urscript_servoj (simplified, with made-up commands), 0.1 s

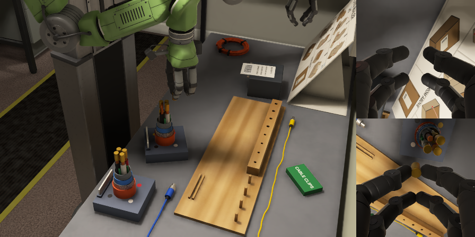R joints -26 -53 63 104 63 -152 -54, 284 -99 1013, 0 0 -100, -79 61 0, 8, tips 19 -11 147, 18 13 147, -18 7 146, -18 -6 146. L joints 54 38 -28 103 117 151 -81, 354 574 978, 0 0 -100, 82 58 0, 15, tips 18 16 147, 18 -15 147, -18 -15 147, -18 15 147. Torso joints 845. Base. Camera 794 -866 1626, -45 66 -61, 83 56 0
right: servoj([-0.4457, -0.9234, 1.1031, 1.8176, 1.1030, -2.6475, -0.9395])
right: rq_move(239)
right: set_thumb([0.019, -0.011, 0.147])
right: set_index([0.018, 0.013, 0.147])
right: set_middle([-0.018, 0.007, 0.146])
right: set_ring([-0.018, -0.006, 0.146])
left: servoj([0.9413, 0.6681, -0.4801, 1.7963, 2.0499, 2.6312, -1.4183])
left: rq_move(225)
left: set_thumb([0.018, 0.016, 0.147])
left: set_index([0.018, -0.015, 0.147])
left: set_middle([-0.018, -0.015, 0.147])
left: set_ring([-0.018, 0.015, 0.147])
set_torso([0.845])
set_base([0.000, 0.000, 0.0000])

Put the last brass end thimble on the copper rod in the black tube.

right: servoj([-0.4702, -0.9461, 1.0874, 1.8594, 1.1311, -2.6830, -1.0599])
right: rq_move(255)
right: set_thumb([0.019, -0.007, 0.145])
right: set_index([0.018, 0.008, 0.145])
right: set_middle([-0.018, 0.003, 0.145])
right: set_ring([-0.018, -0.003, 0.145])
left: servoj([0.9413, 0.6683, -0.4797, 1.7950, 2.0510, 2.6299, -1.4173])
left: rq_move(224)
left: set_thumb([0.018, 0.016, 0.146])
left: set_index([0.018, -0.016, 0.147])
left: set_middle([-0.018, -0.016, 0.147])
left: set_ring([-0.018, 0.016, 0.147])
set_base([0.000, 0.000, -0.0001])
